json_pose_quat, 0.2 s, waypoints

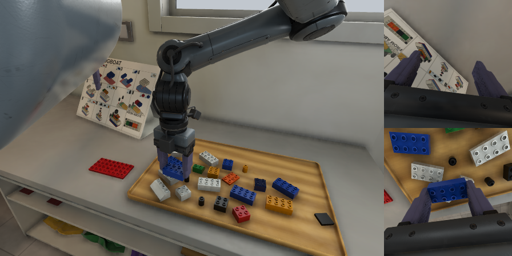R 301 -208 79, 0 -1 -100, -54 -84 1, 62. L 631 113 209, 0 0 -100, 0 100 0, 94. Base. Camera -158 -197 451, 87 -10 -47, -11 -99 2
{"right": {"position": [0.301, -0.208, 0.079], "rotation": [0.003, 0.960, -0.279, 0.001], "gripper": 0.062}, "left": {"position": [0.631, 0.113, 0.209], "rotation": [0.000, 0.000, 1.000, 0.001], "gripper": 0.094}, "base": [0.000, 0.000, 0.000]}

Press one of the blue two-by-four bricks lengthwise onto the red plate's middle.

{"right": {"position": [0.329, -0.165, 0.080], "rotation": [-0.001, 0.965, -0.262, 0.000], "gripper": 0.050}, "left": {"rotation": [0.000, 0.000, 1.000, 0.000]}}
